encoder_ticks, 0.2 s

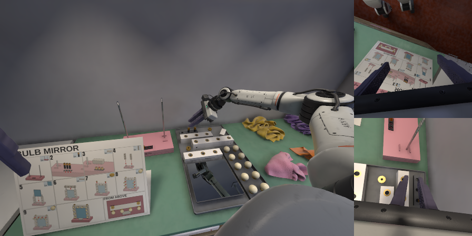R joints 99 78 -111 78 -59 47 -73, 565 -478 148, 53 32 -78, 77 -56 30, 26. L joints 134 34 -105 95 127 -97 59, 413 153 380, 0 0 -100, 0 100 0, 128. Torso joints 400. Base. Head -37 33. Camera 141 -54 570, 67 -51 -55, -60 -80 0
3173,2934,784,2941,1373,2583,1221,26,3575,2435,849,3133,3490,940,2718,128,400,0,0,2048,1627,2424

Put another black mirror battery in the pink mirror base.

3132,2884,778,2825,1472,2587,1217,26,3576,2434,849,3132,3491,938,2718,128,399,0,0,2048,1628,2424
